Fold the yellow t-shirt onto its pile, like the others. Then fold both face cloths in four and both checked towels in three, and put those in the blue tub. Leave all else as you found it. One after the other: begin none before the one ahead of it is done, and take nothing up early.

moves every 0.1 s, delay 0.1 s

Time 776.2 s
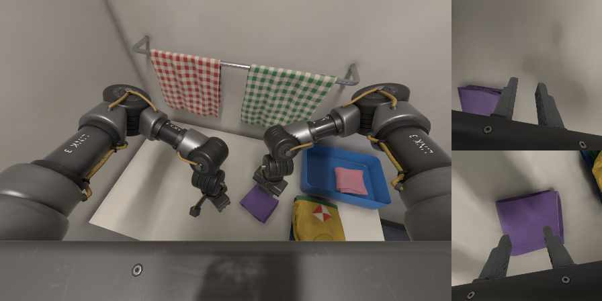C556 R540664310503600499576497435045e589569327 L491660297506600498436506577027e437571328 E500556

R485499504499500497500e474496506 L467497504502505504500e483485503
R487499504500500497500e475493506 L471498503501505504500e484491501
R490500503500500497500e481495504 L477498502501503503500e486494501
R493500502e488499502 L484499501501502502500
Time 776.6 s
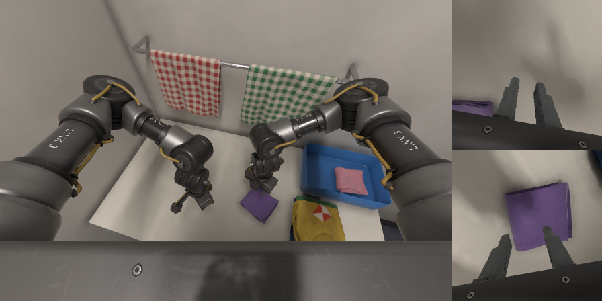C556 R534664312507600498576493435045e580567329 L478659298501600499442501581023e430566329 E500556

Re495499501 L492499501
hold
hold
hold
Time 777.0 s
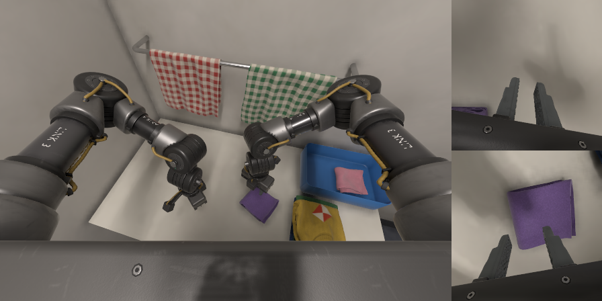C556 R533664312508600498576492435045e578566329 L475659298500600500443500582023e429565329 E500556

R499504500498500500500
R498508500496501500500
R497513500494502499500
R497517501493502499500
